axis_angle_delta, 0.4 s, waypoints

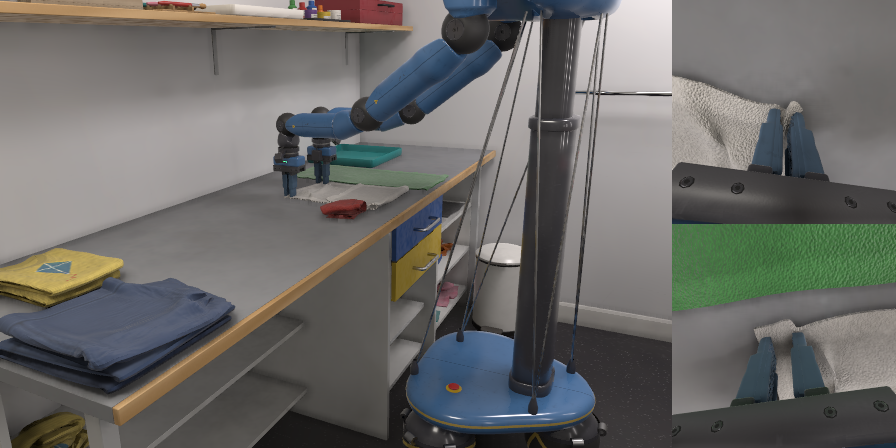R 665 -114 816, 0 0 -100, -100 0 0, 19. L 675 91 816, 1 0 -100, 100 0 1, 10. Base. Camera -325 1686 1273, 44 -85 -29, -89 -46 -2

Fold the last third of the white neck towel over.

right position: -0.5 0.0 -0.5; rotation: -0.58 -0.69 -0.44 0.1; gripper: 0.4
left position: -0.4 0.0 -0.5; rotation: 0.70 0.72 0.00 0.7; gripper: 0.5
base: 0.0 0.0 0.0
